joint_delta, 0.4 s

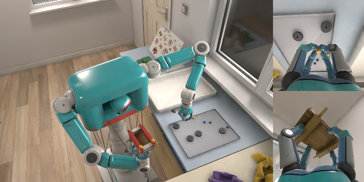R joints 43 1 -65 58 39 104 118, 384 0 303, -1 0 100, 100 0 1, 93, tips 0 -53 123, 39 0 123, 0 53 123, -41 0 124. L joints 59 100 -89 141 -108 60 -87, 254 389 109, 1 0 -100, -82 -57 -1, 9, tips 0 11 122, 10 0 122, 0 -12 122, -13 0 122. Torso joints 473. Base. Camera 919 -254 1203, -66 31 -68, 48 88 -6

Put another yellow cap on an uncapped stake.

R500501500503500498499485t500539492i451506469m500446479r550506470 L675425558444690634520491t500489494i485500490m500517490r517500490 B500500500
